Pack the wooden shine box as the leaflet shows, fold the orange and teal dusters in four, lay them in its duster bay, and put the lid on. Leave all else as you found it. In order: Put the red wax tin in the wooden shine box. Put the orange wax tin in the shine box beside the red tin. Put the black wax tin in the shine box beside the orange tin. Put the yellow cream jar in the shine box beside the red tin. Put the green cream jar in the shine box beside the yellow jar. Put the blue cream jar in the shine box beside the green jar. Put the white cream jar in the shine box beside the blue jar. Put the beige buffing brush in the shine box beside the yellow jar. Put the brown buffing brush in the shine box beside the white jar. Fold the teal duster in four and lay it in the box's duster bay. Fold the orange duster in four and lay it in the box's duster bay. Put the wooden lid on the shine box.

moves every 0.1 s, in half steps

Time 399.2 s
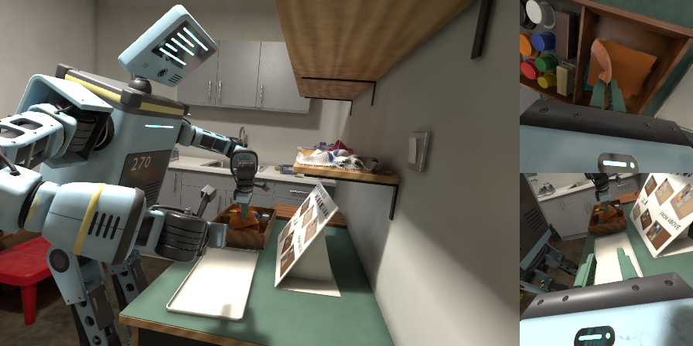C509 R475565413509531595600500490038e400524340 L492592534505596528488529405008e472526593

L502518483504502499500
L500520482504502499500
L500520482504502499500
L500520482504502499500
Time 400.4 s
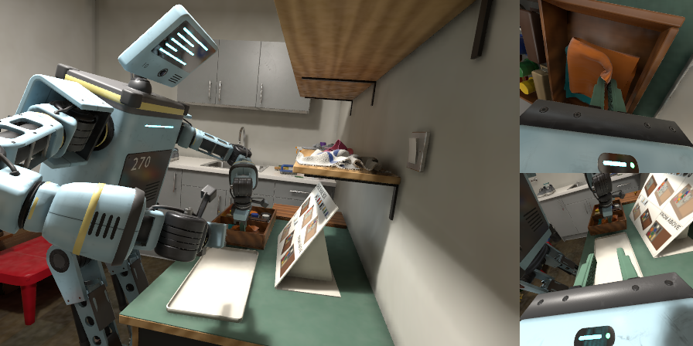C509 R475565413509531595600500490038e400524340 L493605525507593535483536408008e478534580

hold
hold
L497502500
hold
hold
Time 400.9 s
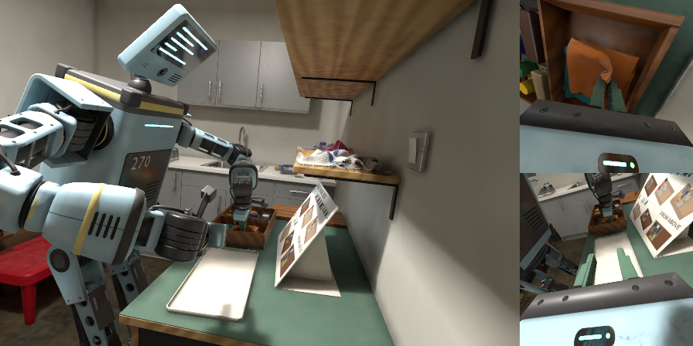C509 R475565413509531595600500490038e400523341 L493605525507593535483536408008e478533580

hold
L502500499500500500510
L502500499500500500506
hold
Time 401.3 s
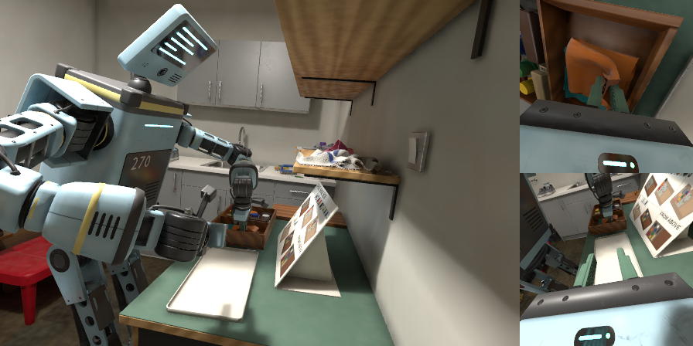C509 R475565413509531595600500490038e400523341 L493605525507593535483536408014e478533580

L499500498500500500497
L499500498500500500493
hold
L500500500500500500515
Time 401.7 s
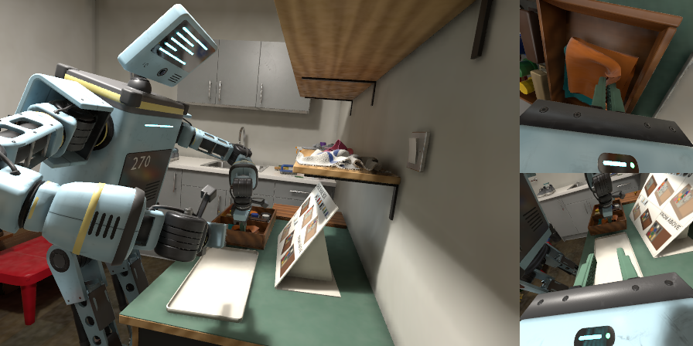C509 R475565413509531595600500490038e400523341 L493605525507593535483536408005e478533580

L500498500
L499496498500500500514
L500496497
L500496497
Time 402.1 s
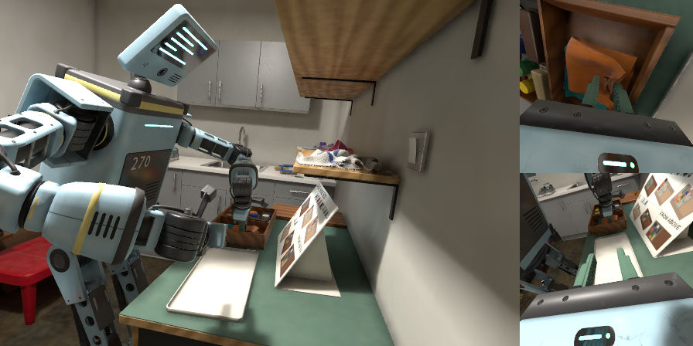C509 R475565413509531595600500490038e400523341 L492604524507593535483536408025e478533579

L500496500
L500496500
hold
hold
hold
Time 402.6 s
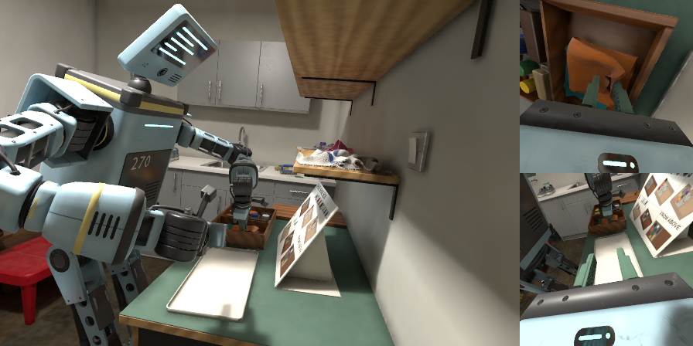C509 R475565413509531595600500490038e400523341 L492603524507593535483536408025e478533579

L499492498497500500500
L497480497496500501500
L499468498491500502500
L497462500490500503500
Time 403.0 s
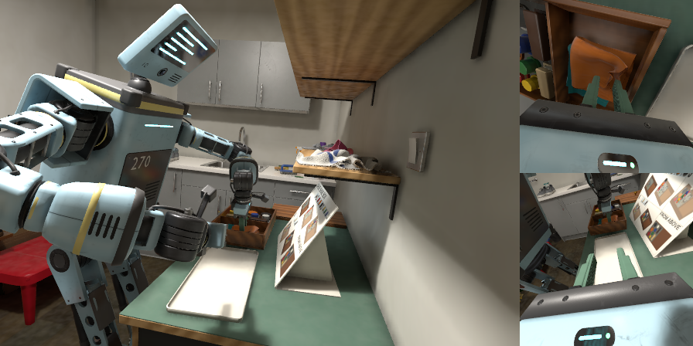C509 R475565413509531595600500490038e400523341 L492598524506595531483531407025e478531581

L498462504486500501500
L496464508481500502500
L496464514480500504500
L496464517481500505500
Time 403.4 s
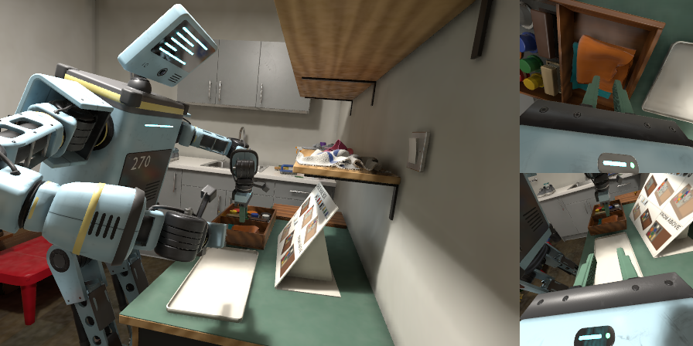C509 R475565413509531595600500490038e400523341 L491590526504598518482518403025e474527590

L497464518481500505500
L497464518481500502500
L497466515483500504500
L497470513485500504500
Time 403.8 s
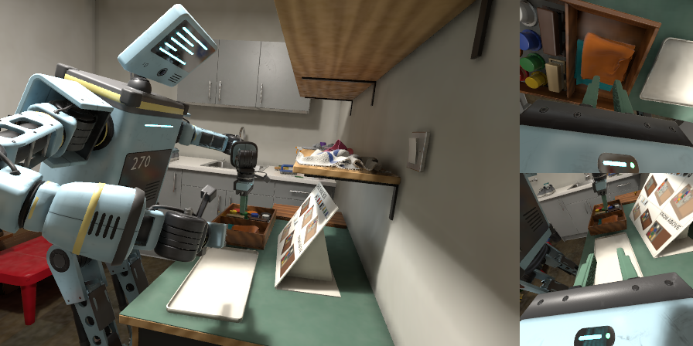C509 R475565413509531595600500490038e400523341 L491583530501600505482505402025e468522600

L498478510488500502500
L498486507493500501500
hold
L501498502
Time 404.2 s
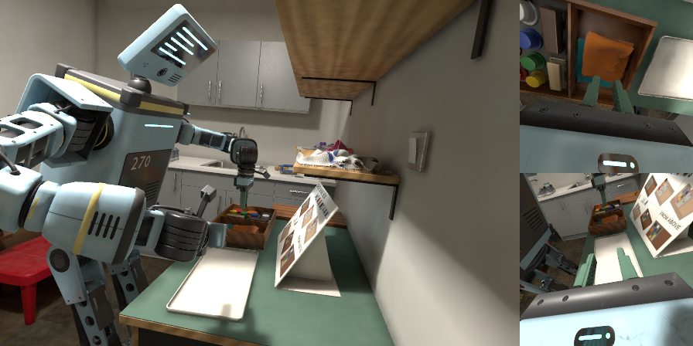C509 R475565413509531595600500490038e400523341 L490580531501600500482500402025e464521604

hold
hold
hold
L506506501500500500507
L512514498498500501519
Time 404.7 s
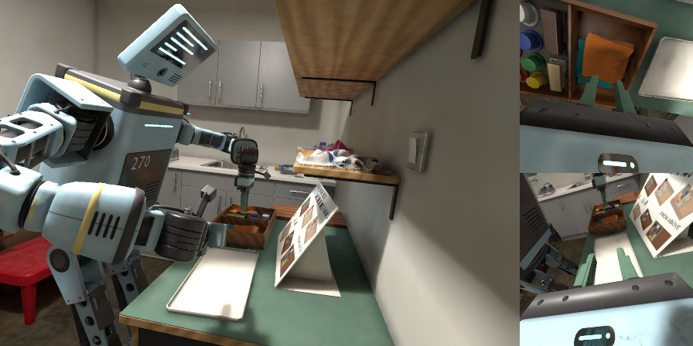C509 R475565413509531595600500490038e400523341 L491581531500600500482500402037e464521604

L517524499
L523530499500500500513
L526532500
L527532498500500500515e511506488
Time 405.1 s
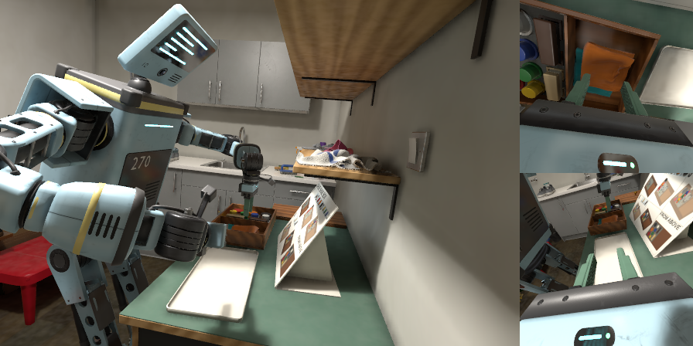C509 R475565413509531595600500490038e400523341 L496587531500600500482500402064e466523602

L527532498
L524532498499500498508
L520534499
L517538499
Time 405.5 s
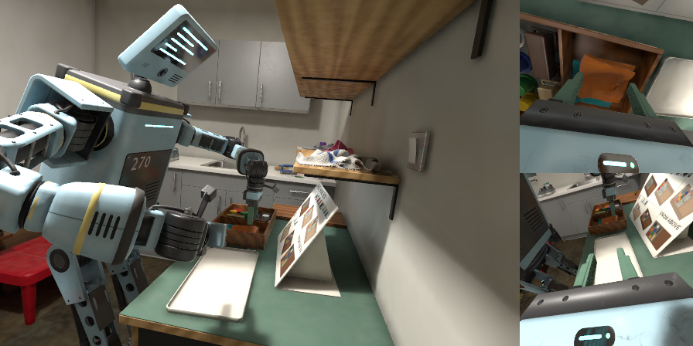C509 R475564413509531595600500490038e400523341 L501595531500600499482499402079e467525600

L513538500
L507540499
L503540500
L503540500
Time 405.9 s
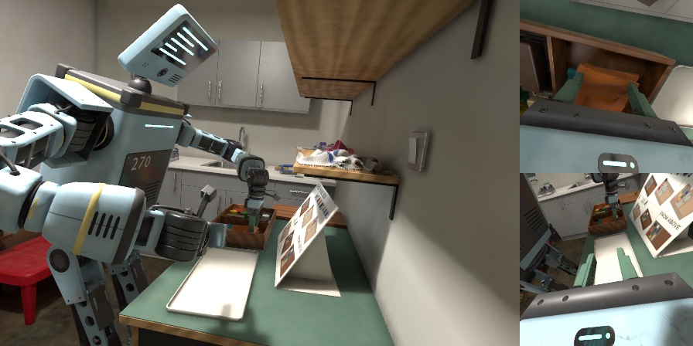C509 R475565413509531595600500490038e400524341 L503603530500600499482499402079e468529598

L500536500
L500532500
L500524500
L500518500
